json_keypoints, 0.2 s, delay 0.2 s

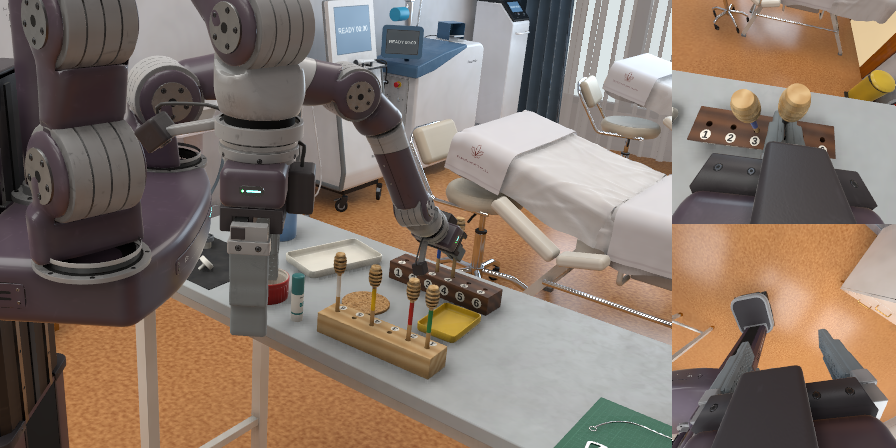R 269 -393 439, 0 0 -100, 0 -100 0, 94. L 594 518 99, 50 59 -63, 76 -64 0, 7. Base. Camera 332 -993 740, 0 93 -36, 100 2 5
{"right": {"points": [269.7, -393.2, 558.8, 269.4, -336.1, 438.8, 269.4, -450.1, 438.7]}, "left": {"points": [534.1, 446.8, 174.8, 604.1, 509.3, 98.9, 583.7, 526.6, 98.9]}, "base": [0.0, 0.0, 0.000]}

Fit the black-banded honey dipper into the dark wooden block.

{"left": {"points": [534.2, 446.6, 165.3, 601.7, 511.2, 89.4, 586.4, 524.1, 89.5]}, "base": [0.0, 0.1, 0.000]}
